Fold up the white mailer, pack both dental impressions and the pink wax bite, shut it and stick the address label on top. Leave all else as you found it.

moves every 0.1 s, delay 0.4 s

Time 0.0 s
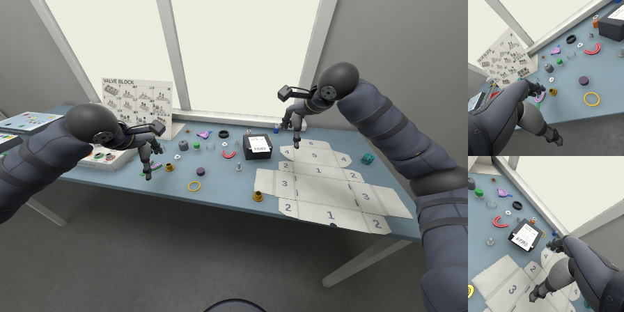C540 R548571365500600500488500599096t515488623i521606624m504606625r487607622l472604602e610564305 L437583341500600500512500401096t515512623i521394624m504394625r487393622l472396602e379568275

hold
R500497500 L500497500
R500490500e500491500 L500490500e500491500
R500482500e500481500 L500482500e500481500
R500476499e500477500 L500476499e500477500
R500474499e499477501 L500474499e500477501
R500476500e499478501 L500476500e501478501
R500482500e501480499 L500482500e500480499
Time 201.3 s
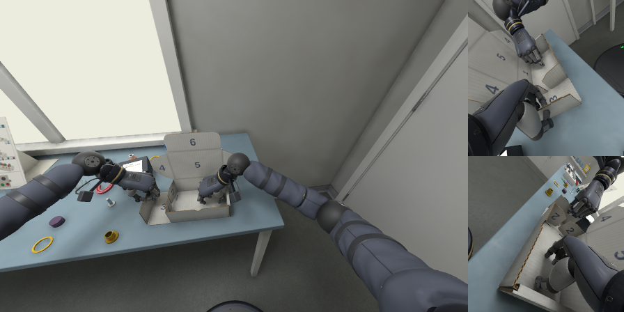C540 R478632339500600508400500491028t514516624i515575625m506544573r490540565l479539558e572602309 L422625335499600500403499477000t517466606i520451604m506455572r490460561l479461556e372576260

hold
Lm500500497r499499499l500499498
hold
L499502501i502510494m500500497r499499499
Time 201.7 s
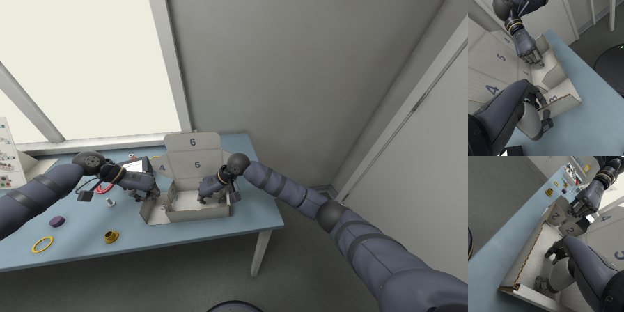C540 R478632340500600508400500491028t514516624i514575625m506544573r490540565l479539558e572602309 L423625335499600500403499477000t517465606i520451605m506454570r491460559l479461554e372576260

L498501501
L498501500m500501498r500499499l500499499
L498501500
L498500500
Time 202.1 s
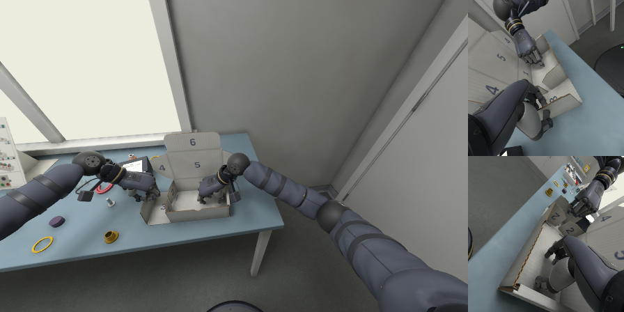C540 R478632340500600508400500491028t514516624i514575625m506544573r490540565l479539558e571602309 L423625335500600500403500477000t517465606i520451605m506454566r490459557l479460552e372576260

L498498499
L500494500501500500500
L503489500
L506484501502500500500
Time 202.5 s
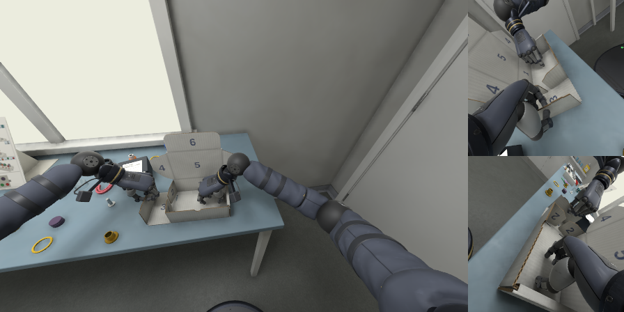C540 R478632339499600508400500491028t514516624i515575625m506544573r490540565l479539558e571602308 L422624335500600500403500477000t517465606i520451605m507454564r490458556l478459551e372576259

L509481502502500501500
L514477502502500501500
L519474503503500501500t503483491i503513492m500500499r500499500
L524475504504500500500
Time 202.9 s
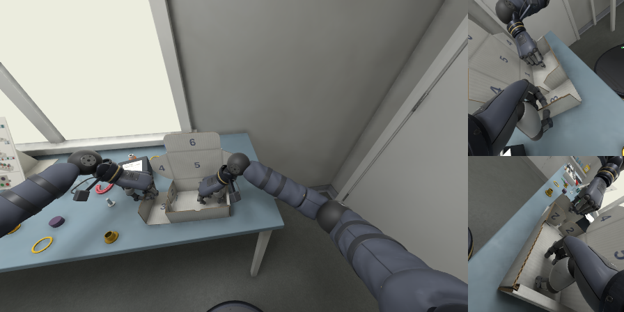C540 R478632339499600508400500491028t514516624i515575625m506544573r490540565l479539558e571602308 L422622334500600501403500477000t517465606i520451605m507455564r490458556l478459551e371575258

L529478504504500500500e504494512
L532484505503500501500
L531489505503500501500t503482490i503513489
L520495504
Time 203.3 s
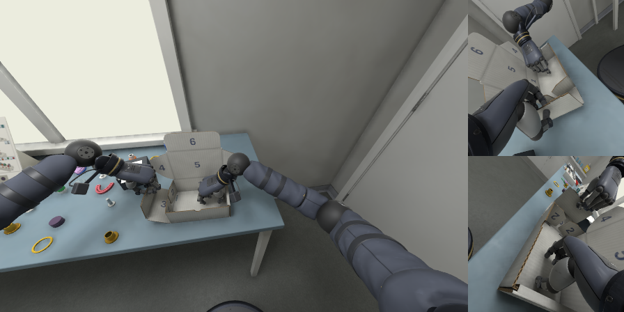C540 R478632339499600508400500491028t514516624i515575625m506544573r490540565l479539558e572602308 L429611335498600506403500477000t517465607i520451607m507455563r490457556l478459551e372573261

L507499502
hold
hold
Lt502486492i503512491
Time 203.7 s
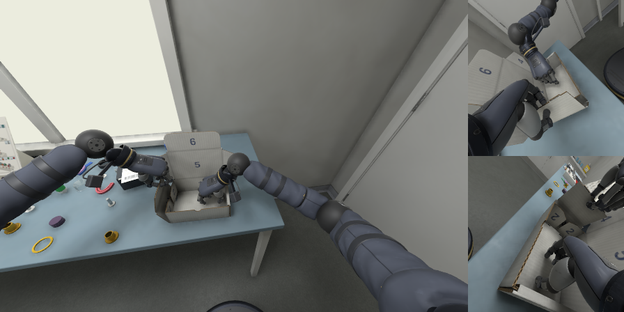C540 R478632339499600508400500491028t514516624i515575625m506544573r490540565l479539558e571602308 L440605337497599510403499477000t517465607i519451607m507455563r490457556l478459551e374572266

Lt502489497i501508498
Lt503504511i497489514m500500502r500500501l500500501
Lt496526518i495460519m500502507r500502504l500500502
Lt497544513i496447511m500501507r500504505l500501503
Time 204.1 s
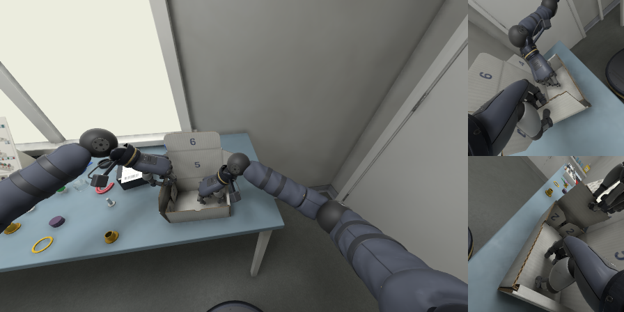C540 R478632339499600508400500491028t514516624i515575625m506544573r490540565l479539558e572602308 L442605337497599510403499477000t517465607i520450608m507455563r490457556l478459551e374572267

Lt498536505i499459501m500502508r500501505l500501505
Lt501521499m500500506r500500503l501501503
Lt501510498r500501503
Li500498500r500500502l500500502
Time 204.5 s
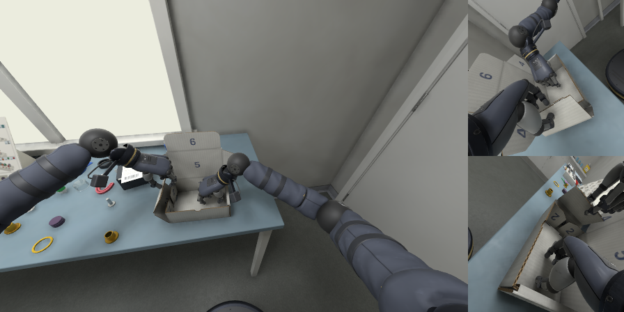C540 R478632339499600508400500491028t514516624i515575625m506544573r490540565l479539558e571602309 L442604337497599510403500477038t515488625i515414627m507456569r490459560l478459553e374572267

Lr500500502l500500502
Lr500500502
L500500502t500496501i500503501r500500502l501501502
L500496502t500488501i500510501
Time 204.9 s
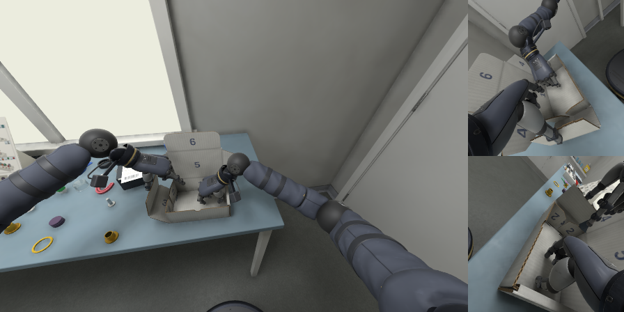C540 R478632339499600508400500491028t514516624i515575625m506544573r490540565l479539558e571602309 L442604337497599511403500477070t515511624i515395624m507456574r490460563l479460556e374572267

L500491502i500512501
L500488502t500487500i500511500
L500487502t500487500i500510499
L499488502499500500500t500486500i500511500
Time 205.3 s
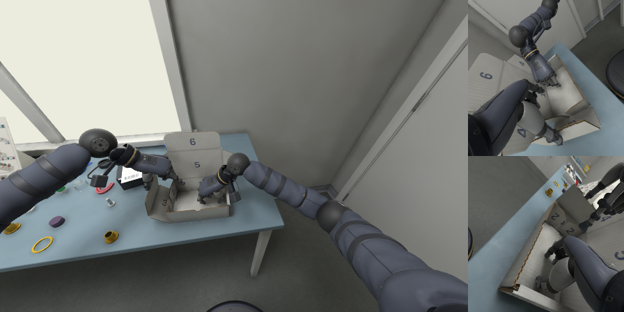C540 R478632339499600508400500491028t514516624i515575625m506544573r490540565l479539558e571602309 L442604337497599510403500477068t515510624i515398625m507456574r490460566l479461559e374572267

L496488502498500499500t500488500i500512500
L487489500494499497500t500491500i500507500m500500499r500500499
L476491498491499494500t500499500i500502500m499500500r500499500
L461496496495499490500t500501500i500502500r500499500
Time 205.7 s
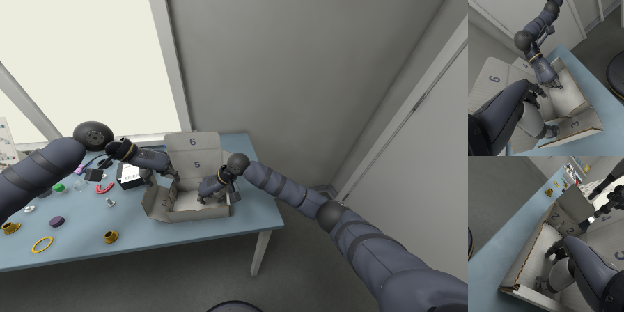C540 R478632339499600508400500491028t514516624i515575625m506544573r490540565l479539558e571602309 L442599337497599511403500477043t515493624i515414625m507456574r490460566l479461559e374570268

L449502495500499486500t500490499i501513498m500500498r500500499l500500499
L444506495503498484500t500498500i500501500m501500500r500501500l500500501e483498459
L447510496503498484500m500500501
L458520497503499485500r500500501l500500501
